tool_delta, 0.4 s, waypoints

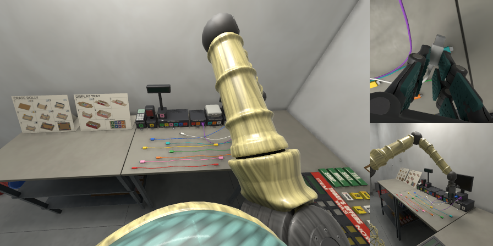R 437 614 665, 3 100 5, 86 0 -52, 15. Base. Head -27 42. Camera 762, 0 67 74, 100 0 0

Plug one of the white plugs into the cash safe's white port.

R556504492501500476493 B500500500
